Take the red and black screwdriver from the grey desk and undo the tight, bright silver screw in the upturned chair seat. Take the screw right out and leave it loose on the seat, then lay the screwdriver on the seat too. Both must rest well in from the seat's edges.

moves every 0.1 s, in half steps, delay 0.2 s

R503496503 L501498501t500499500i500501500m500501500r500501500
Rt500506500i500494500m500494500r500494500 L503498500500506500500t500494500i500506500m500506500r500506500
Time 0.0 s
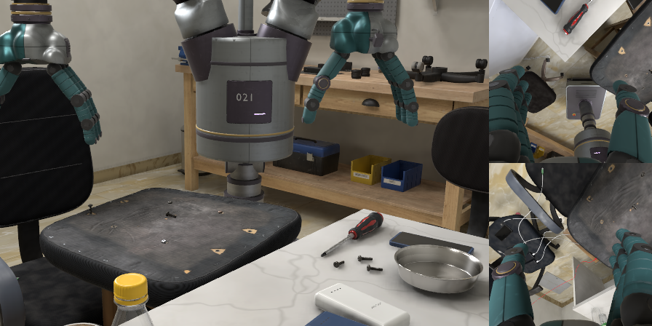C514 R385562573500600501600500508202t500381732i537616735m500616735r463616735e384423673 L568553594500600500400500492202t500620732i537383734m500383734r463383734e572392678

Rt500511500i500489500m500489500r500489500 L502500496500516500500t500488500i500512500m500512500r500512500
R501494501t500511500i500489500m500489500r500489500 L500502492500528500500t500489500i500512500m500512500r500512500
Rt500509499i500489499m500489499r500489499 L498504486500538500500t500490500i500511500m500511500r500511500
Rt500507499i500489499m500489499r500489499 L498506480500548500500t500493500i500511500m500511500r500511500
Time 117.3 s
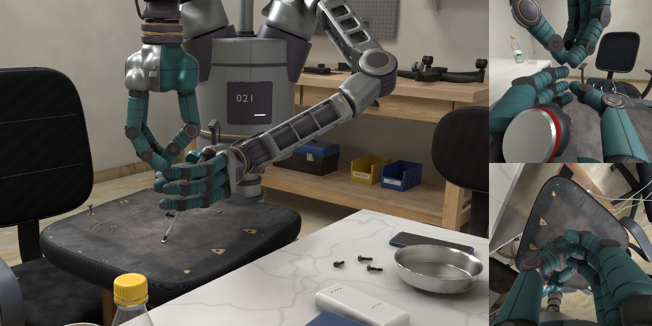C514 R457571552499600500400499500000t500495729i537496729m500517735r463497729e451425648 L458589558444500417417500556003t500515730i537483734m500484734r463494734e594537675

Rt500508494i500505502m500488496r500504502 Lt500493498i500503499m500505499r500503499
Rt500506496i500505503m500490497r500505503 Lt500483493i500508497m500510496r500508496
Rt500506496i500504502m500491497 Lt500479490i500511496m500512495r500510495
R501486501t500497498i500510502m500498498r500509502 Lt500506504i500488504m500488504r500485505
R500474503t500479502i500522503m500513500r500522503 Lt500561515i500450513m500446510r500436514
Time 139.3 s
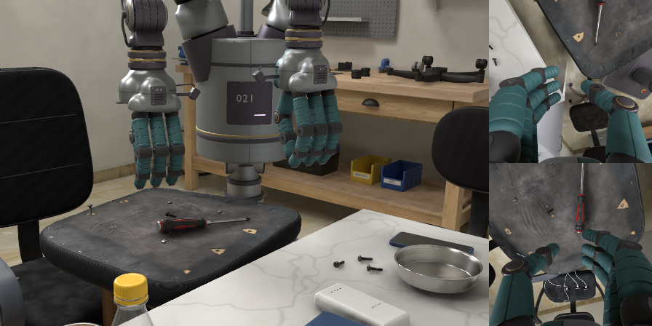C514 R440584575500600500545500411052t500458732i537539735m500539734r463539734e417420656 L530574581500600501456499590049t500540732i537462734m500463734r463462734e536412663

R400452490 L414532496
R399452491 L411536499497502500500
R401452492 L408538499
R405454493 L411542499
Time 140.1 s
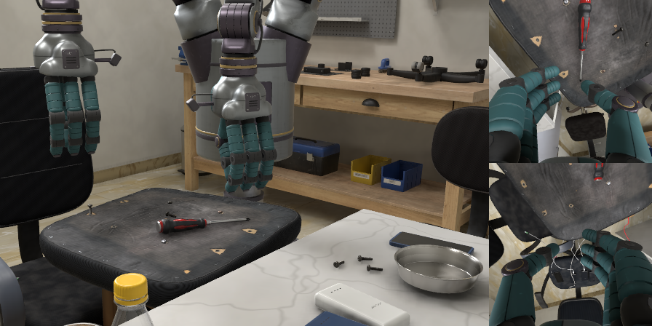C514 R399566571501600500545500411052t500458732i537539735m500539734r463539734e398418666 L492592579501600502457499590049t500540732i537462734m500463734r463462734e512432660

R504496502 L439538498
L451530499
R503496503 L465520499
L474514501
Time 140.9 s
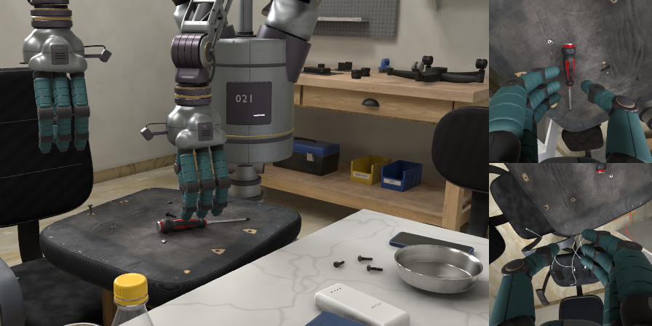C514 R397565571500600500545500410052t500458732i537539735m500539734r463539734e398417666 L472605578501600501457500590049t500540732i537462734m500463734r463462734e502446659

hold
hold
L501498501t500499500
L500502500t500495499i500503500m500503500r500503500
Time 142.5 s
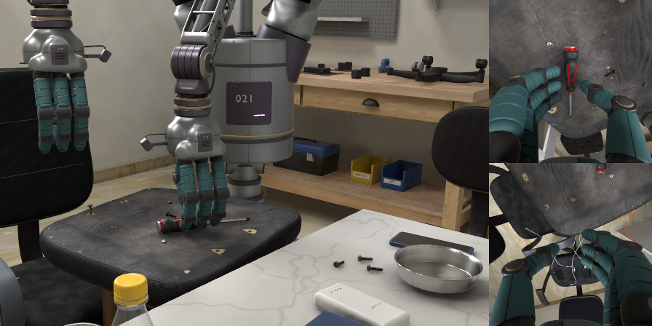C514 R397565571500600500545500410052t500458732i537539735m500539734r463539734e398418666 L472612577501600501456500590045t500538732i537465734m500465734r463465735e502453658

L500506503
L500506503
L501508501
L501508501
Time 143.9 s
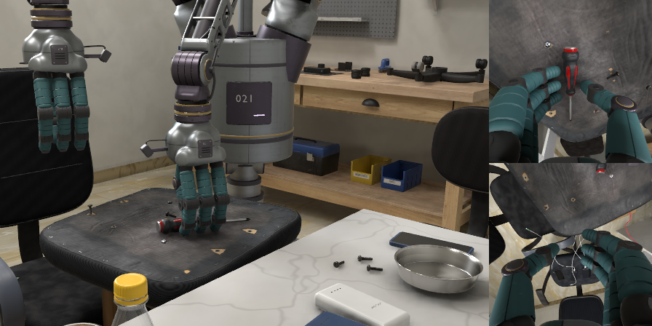C514 R397565571500600500545500410052t500458732i537539735m500539734r463539734e398418666 L472614577500600500455500589044t500538732i537466734m500465734r463466735e502454658

Lt500496500i500505500m500504500r500505500
Lt500496500i500505500m500504500r500505500
Lt500496500i500501500m500504500r500505500
Lt500501500i500499500m500504500r500505500
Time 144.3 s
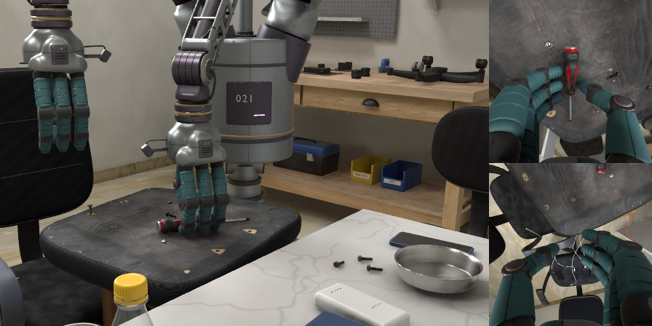C514 R397565571500600500545500410052t500458732i537539735m500539734r463539734e398418666 L472614577500600500455500589036t500534732i537472735m500470734r463471735e502455658

Lt500501500m500504500r500505500
Lm500504500r500505500
Lm500504500r500505500
Lm500504500r500505500
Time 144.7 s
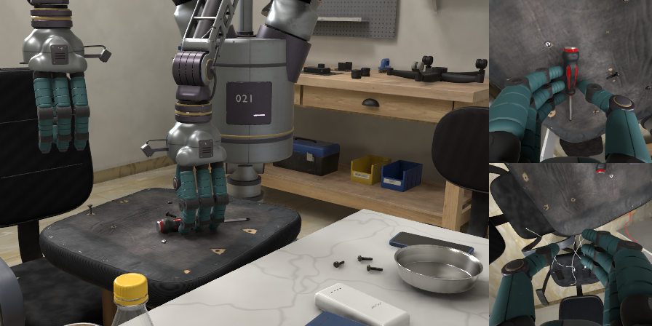C514 R397565571500600500545500410052t500458732i537539735m500539734r463539734e398418666 L472614577500600500455500589031t500534732i537472735m500475734r463477735e502455658

Lm500504500r500505500
Lm500504500r500505500
Lm500499500r500505500
Lr500505500
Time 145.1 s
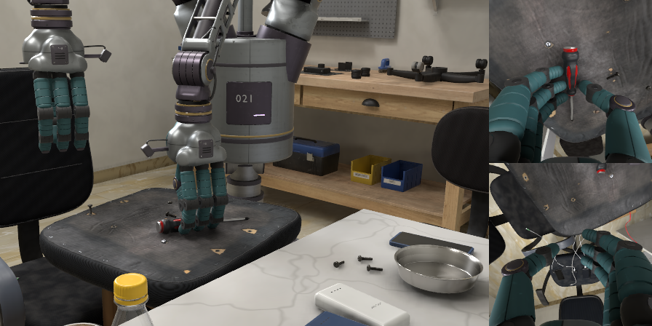C514 R397565571500600500545500410052t500458732i537539735m500539734r463539734e398418666 L472614577500600500455500589027t500534732i537472735m500479734r463482735e502455658

Lr500505500
Lr500505500
Lt500497499i500502499m500502499r500501499
Lt500496499
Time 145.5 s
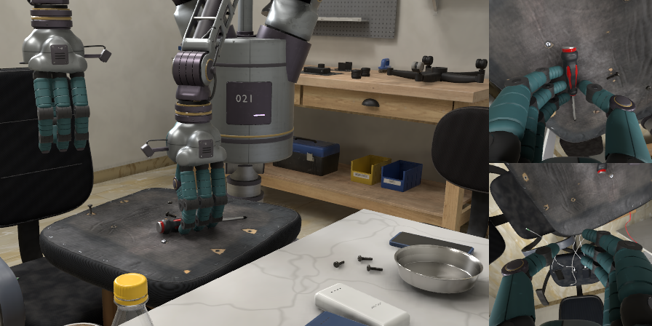C514 R397565571500600500545500410052t500458732i537539735m500539734r463539734e398418666 L472614577500600500455500589028t500534732i537472735m500478734r463488735e502455658

hold
Lm500501500
hold
hold
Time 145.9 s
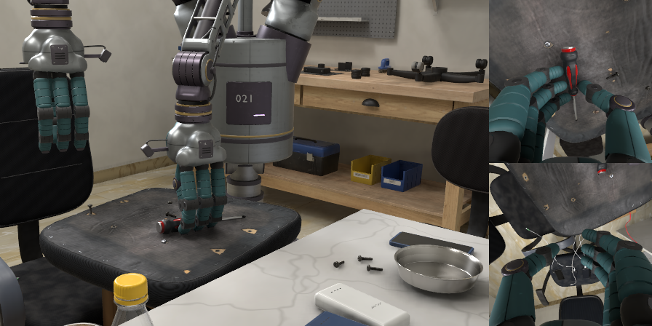C514 R397565571500600500545500410052t500458732i537539735m500539734r463539734e398418666 L472614578500600501455499589026t500533731i537472734m500479734r463489734e502455658

Lt500497499i500502500
Lt500497499m500501500r500501500
L501496501500500500500t500496499i500502500
Li500502500m500502500r500502500
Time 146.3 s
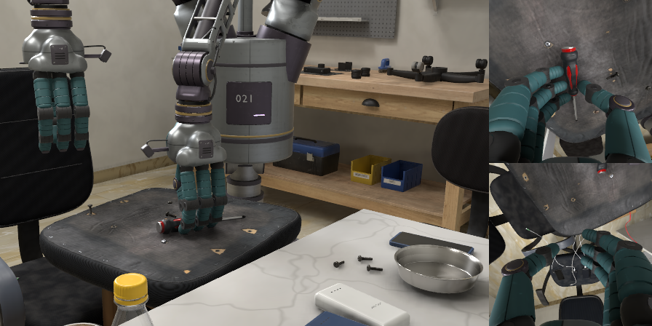C514 R397565571500600500545500410052t500458732i537539735m500539734r463539734e398418666 L472615577500600500455500589023t500531731i537473734m500480734r463489734e502455658

Lt500496499i500503499
L501496504t500495499i500504499m500503499r500503499
Lt500495499
Lt500494499i500505499m500504499r500503499
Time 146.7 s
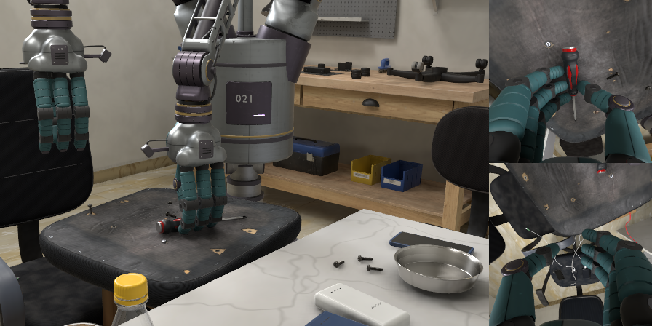C514 R397565571500600500545501410052t500458732i537539735m500539734r463539734e398418666 L472614577500600501455499589020t500529730i537474734m500481734r463490734e502455658

Lt500494498i500505499r500504499
Lt500493498i500506499m500504499
Lt500492498m500505499r500505499
Lt500491497i500507498r500505498
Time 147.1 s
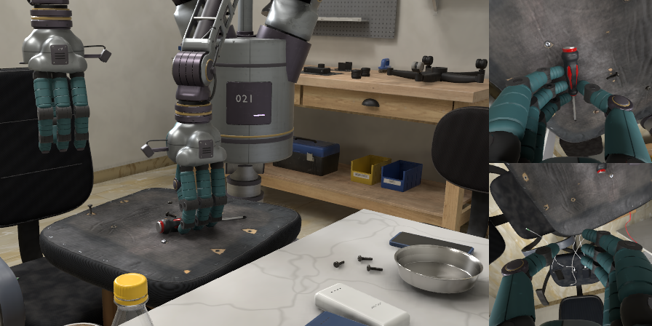C514 R397565571500600500545500410052t500458732i537539735m500539734r463539734e398418666 L472614577500600501455499589018t500528731i537475734m500482734r463491734e502455658

Lt500490497m500506498
Lt500489497i500508498r500506498
Lt500488496m500507498
hold
Lt500487495i500509497r500507497
L501496501m500507497
L503492503
L503488503
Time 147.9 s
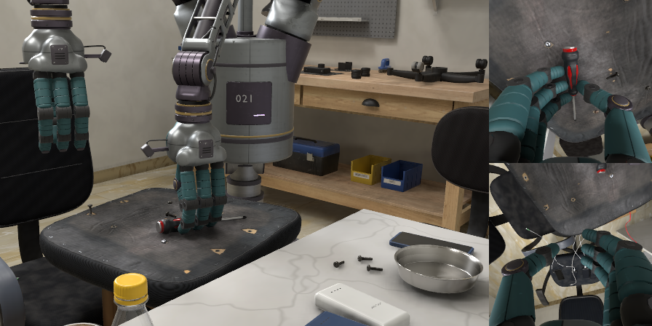C514 R397565571500600500545500410052t500458732i537539735m500539734r463539734e398418666 L472614577500600501455499589017t500528731i537475734m500483734r463491734e502455658

L501482501t500491497i500506498m500505498r500504498
L499470501500500503500
L497456500498502504500
L491440492495504515500t500490496i500507498r500505498
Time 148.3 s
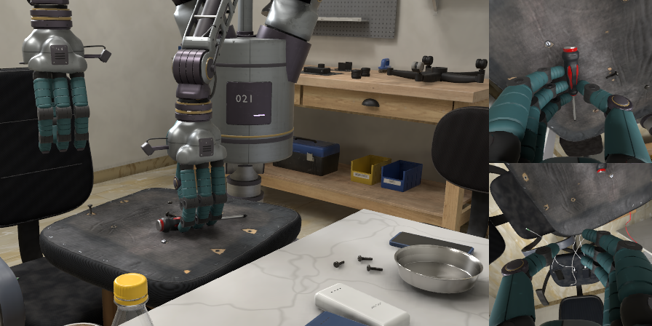C514 R397565571500600500545501410052t500458732i537539735m500539734r463539734e398418666 L472612578500600501455499589017t500528731i537475734m500483734r463491734e503452658

L483426483493506528500t500488496i500508498m500506498r500506498
L480424478491506538500t500486495m500507497r500507497
L479430476490508543500
R507488502500496500500 L482438476489508545500i500508497
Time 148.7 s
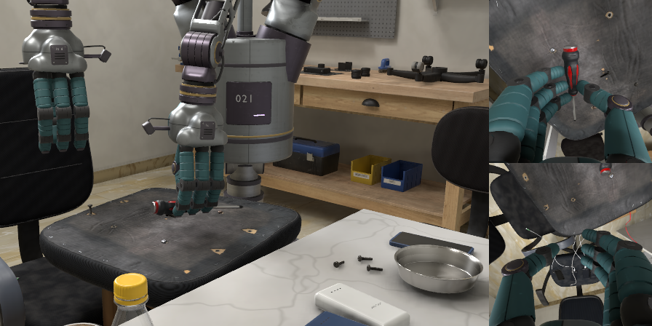C514 R397565571500600501545501410052t500458732i537539735m500539734r463539734e398418666 L468600575486599495458498591017t500528731i537476734m500483734r463491734e515438657

R513476499500492500500 L486440475487508546500m500507498
R523460498500488500500 L489444478487508549500e662532474
R528448499500484500500 L494448478487508549500e656552479
R539434495499476501500 L497456479486508547500e647572484
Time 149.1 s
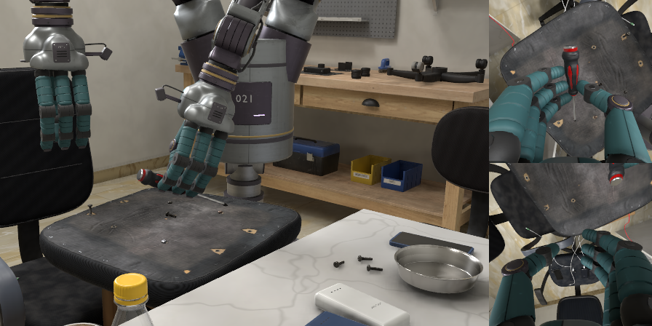C514 R398562570500600501548501412052t500458732i537539735m500539734r463539734e399416667 L462587569456589488466496594017t500528731i537476734m500483734r463492734e545435652

R547424493500468500500 L500462479484506549500e644592490
R560418492501462499500 L502470482483506550500e635612495
R566418490501458499500 L505476482482504549500e629630503
R577426487501452501500 L507484483482504549500e614656508
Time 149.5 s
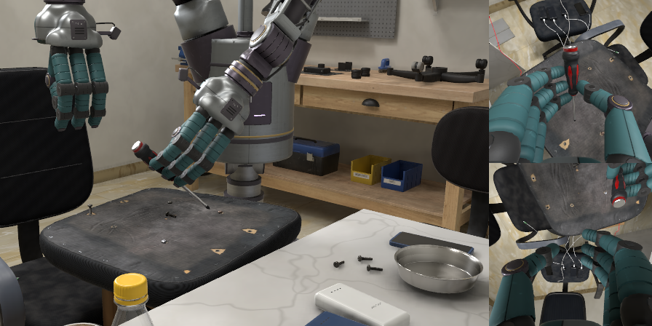C514 R407548569500600500565500424052t500458732i537539735m500539734r463539734e402409670 L459578565430570482472497596017t500528731i537476734m500483734r463492734e572448650

R584434486501446501500e521506484 L509490484482504549500e600674518
R594454486501442499500e531512475 L511496482480502550500e576686526
R596478484501438499500e537520467 L509502484479500548500e546688531
R599500484501438499500 L509510484480500547500
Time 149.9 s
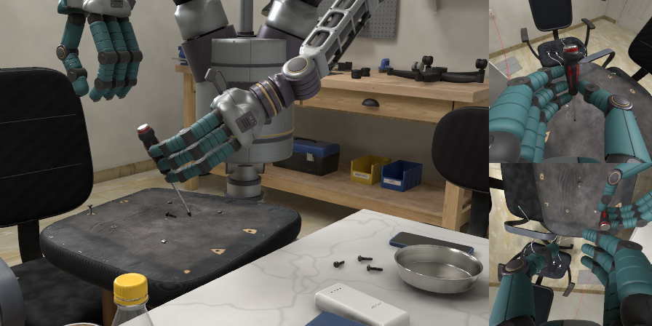C514 R424533565499600500589501454052t500458732i537539735m500539734r463539734e407406669 L459574560412542479477502597017t500528731i537476734m500483734r463492734e592477653

R593518484500440500500 L509520486482498543500
R580528488500448500500 L507526493487496530500
R564526491499460499500 L506524500493496517500
R550518496499470499500 L501512504
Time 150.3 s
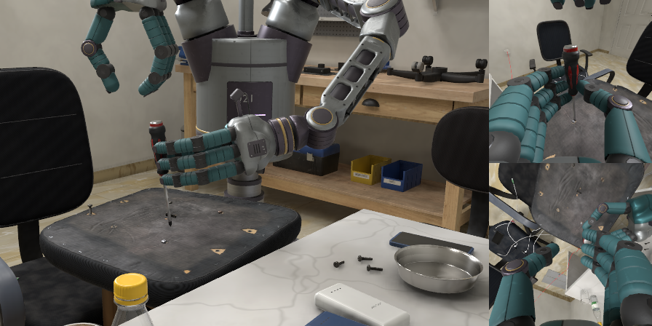C514 R444535561499600501600501499052t500458732i537539735m500539734r463539734e414412662 L460576557403512477478508597017t500528731i537476734m500483734r463492734e591507658

R536514498499478499500 L500504506
R521508500499488499500
R508500500
hold
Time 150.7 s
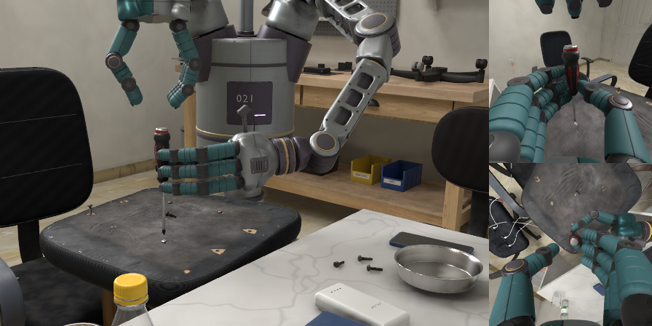C514 R453540560499600502598501521052t500458732i537539735m500539734r463539734e418415658 L460579557403507476476509597017t500528731i537476734m500483734r463492734e590512660

R500496503499500499500
hold
Ri500499500
R503504503r500501500 L501496501
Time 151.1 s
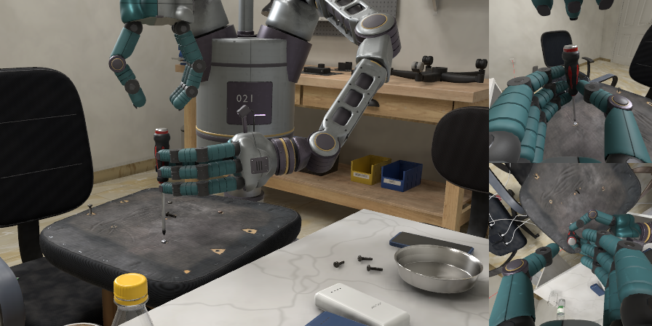C514 R454540560500600501598500522052t500458732i537539735m500539734r463539734e417415659 L460579557403507475476508597017t500528731i537476734m500483734r463492734e590511660

R504516504t500504499i500498499m500498500r500499500 L501498501501500501500
R504534507t500503500i500497500r500498500 L500500500
R502546509i500498500m500499500r500499500 L500500500
R501550507t500499501i500501501r500501501 L501498501
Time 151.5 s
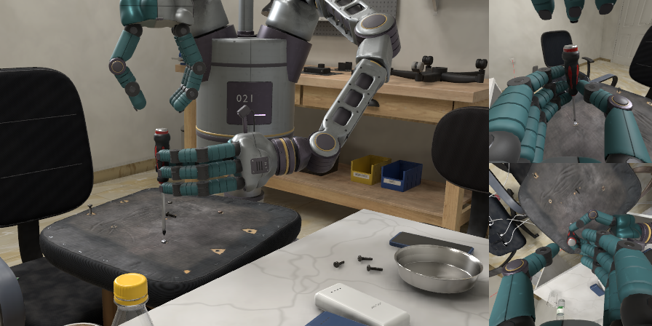C514 R454544560500600501598500521049t500460731i537537734m500537734r463539734e417417658 L460580556403507475476508597017t500528731i537476734m500483734r463492734e589512659

R501548504t500500501i500500501r500501500 L501500501
R503542503t500506499i500497500m500497500r500497500 L501500501
R503536506t500502500i500499500m500499501 L500500503r500506498
R501524504t500504499i500497499m500498500
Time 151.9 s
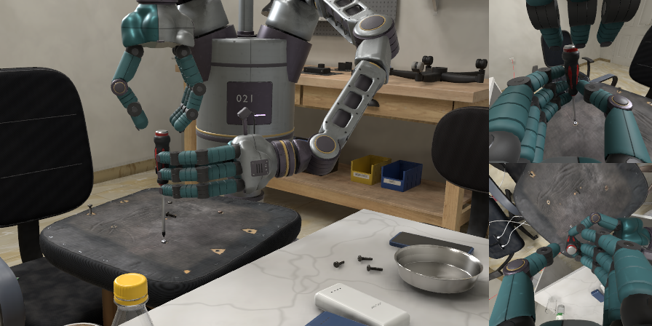C514 R454554561500600501598500522049t500460732i537537735m500537734r463539734e417422655 L461581556403507475476508597017t500528731i537476734m500483734r463492734e589513659

R500516503t500498500i500501499m500500501 L501498504
R500510503i500501500 L503498503501500499500
hold
Rm500500499
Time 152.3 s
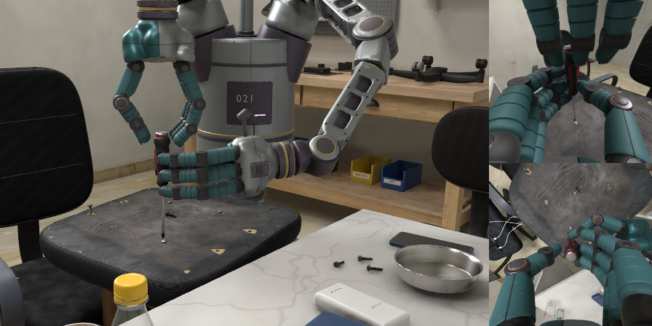C514 R454560561500600501598500522044t500463731i537535734m500536735r463536734e417424654 L460581556403507475476508597017t500528731i537476734m500483734r463491734e589513659

Rm500500499
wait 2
L501494504
hold
L501494504
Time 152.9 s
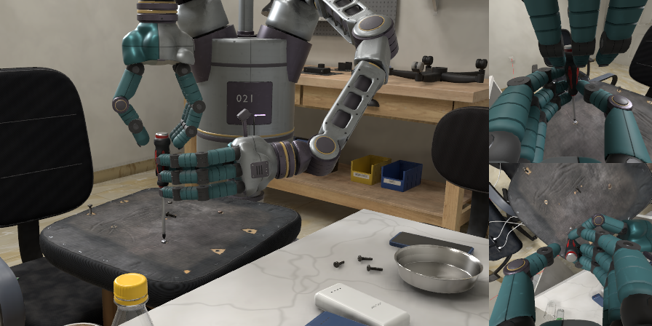C514 R454561561500600501598500522046t500462731i537536735m500536734r463536734e417424654 L461582556403508476476507597017t500528731i537476734m500483734r463491734e589512659

hold
L500500503
L500504503
L500504503
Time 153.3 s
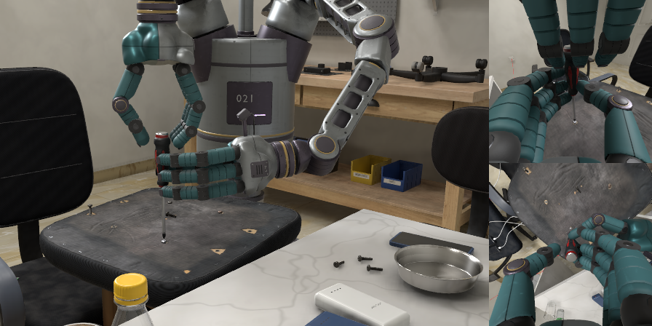C514 R454561561500600501598500522046t500462731i537536735m500536734r463536734e417424654 L461582556403508475476507597017t500528731i537476734m500483734r463491734e589513659

L501502501
hold
L501496504
hold
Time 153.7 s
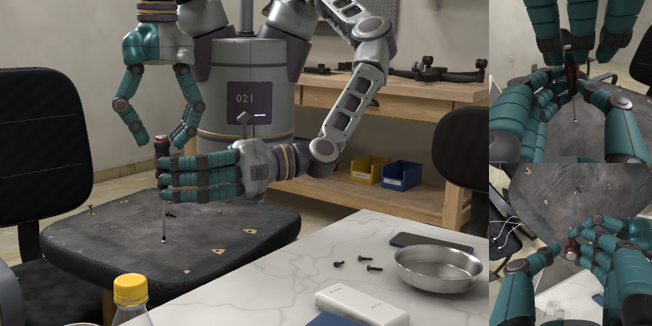C514 R454561561500600501598500522046t500462731i537536735m500536734r463536734e417424654 L460583556403507476476507597017t500528731i537476734m500483734r463492734e588514659

hold
Rt500502500i500497500m500498500r500498500
Rt500504500i500495500m500496500r500496500
Ri500495500m500496500
Rt500504500i500495500m500496500r500496500
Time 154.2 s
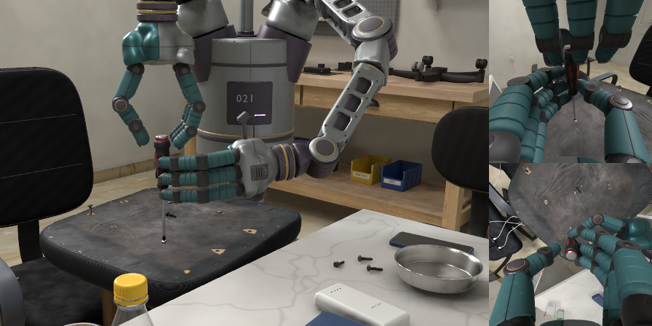C514 R454561561500600501598500522044t500462731i537535735m500535734r463535734e417424654 L460583556403508475476507597017t500528731i537476734m500483734r463492734e588514660

Rt500504500i500495500m500496500r500496500
Rt500504500i500495500m500496500r500496500
Rt500504500i500495500m500496500r500496500
Rt500504500i500495500m500496500r500496500
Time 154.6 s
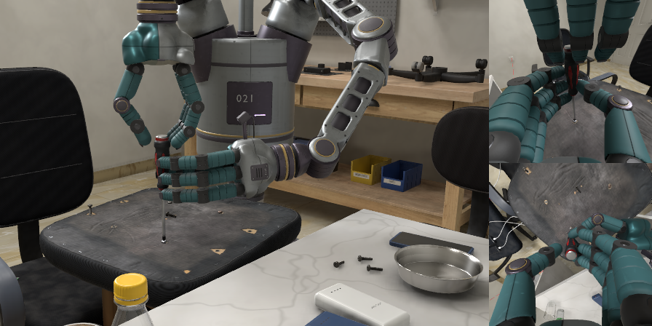C514 R454561561500600501598500522035t500467731i537528735m500530734r463530734e417424654 L460583556403508475476507597017t500528731i537476734m500483734r463492734e588514660

Rt500504500i500495500m500496500r500496500
Rt500504501i500495500m500496501r500496501
Rt500504500i500495500m500501500r500496500
Rt500504500i500495500m500501500r500496500
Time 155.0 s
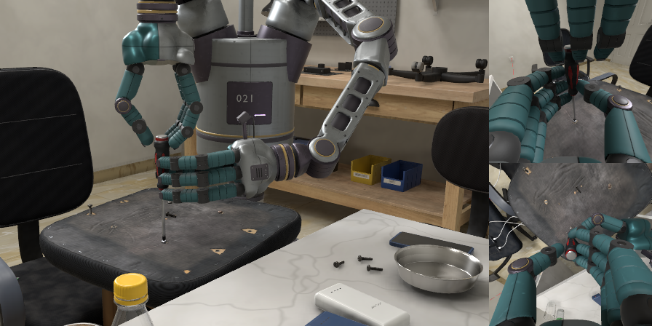C514 R454561561500600501598500522025t500472731i537522735m500525735r463525734e417424654 L460583556403508475476507597017t500528731i537476734m500483734r463492734e588514660

Rt500505500i500495500r500495500
Ri500495500r500495500
Rt500504500i500495500r500495500
Rt500499500i500495500r500501500
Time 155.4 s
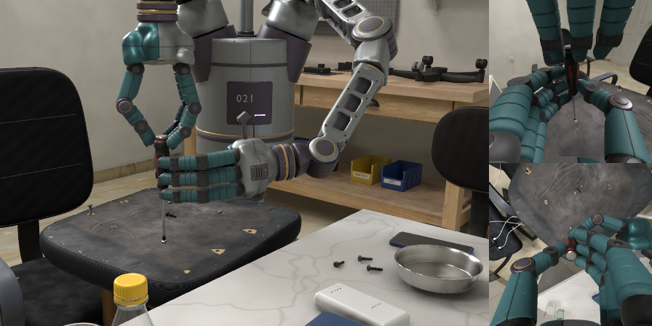C514 R454561561500600501598500522022t500476732i537517735m500526735r463521735e417424654 L460583556403508475476507597017t500528731i537476734m500483734r463492734e588514660

Ri500495500
Rt500503499i500499500m500498500r500497499
Rt500509497i500498498m500496499r500493498
Rt500513495i500497497m500494498r500491497
